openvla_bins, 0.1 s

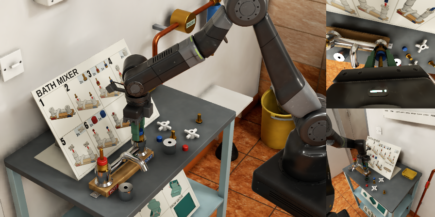R -76 77 1584, 0 83 56, 34 -53 78, 30. Base. Camera 1046, 0 -83 -56

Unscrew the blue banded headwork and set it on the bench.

128 128 128 128 128 128 100 128 128 128
